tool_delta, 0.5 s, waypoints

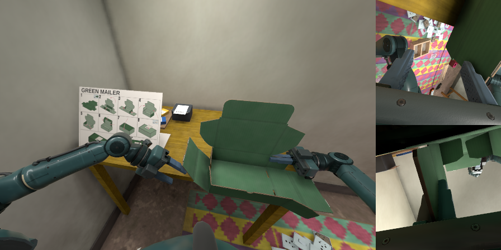R 341 402 333, -97 12 20, -20 0 -98, 3. L -41 392 250, 75 66 -6, 66 -75 3, 68. Base. Camera 1243, 0 58 81, 100 0 0

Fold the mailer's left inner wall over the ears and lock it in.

R503501501500502500497 L493595538546488502501 B500500500
